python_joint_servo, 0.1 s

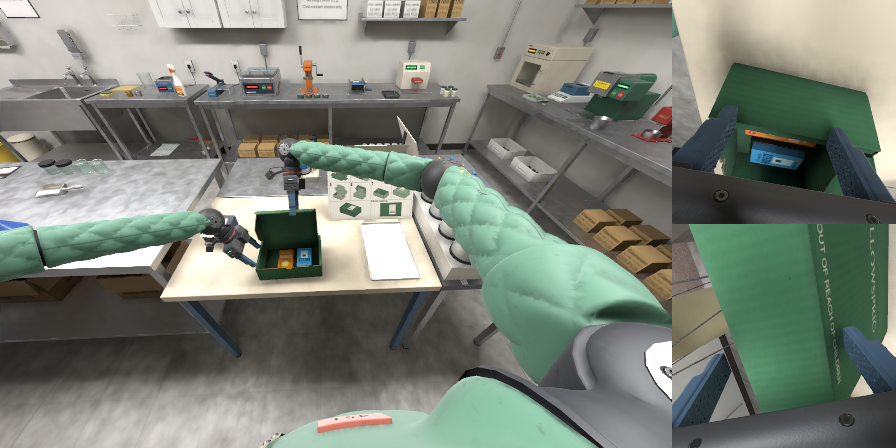R joints 76 26 -82 80 111 -104 -22, 774 -47 241, -60 12 -79, 78 -15 -61, 100. L joints 82 43 -110 98 106 -47 -59, 747 129 83, -9 -47 -88, 98 -20 0, 80. Torso joints 805. Base. Camera 145 -21 768, 69 -20 -69, -27 -96 0
right.servo_j([1.318, 0.459, -1.438, 1.395, 1.936, -1.815, -0.385])
right.gripper.move(0.100)
left.servo_j([1.432, 0.755, -1.920, 1.703, 1.858, -0.820, -1.029])
left.gripper.move(0.080)
torso.move(0.805)
base.move(0.000, 0.000, 0.000)

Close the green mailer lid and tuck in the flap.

right.servo_j([1.308, 0.475, -1.452, 1.447, 1.945, -1.789, -0.357])
right.gripper.move(0.094)
left.servo_j([1.429, 0.749, -1.928, 1.701, 1.846, -0.819, -1.026])
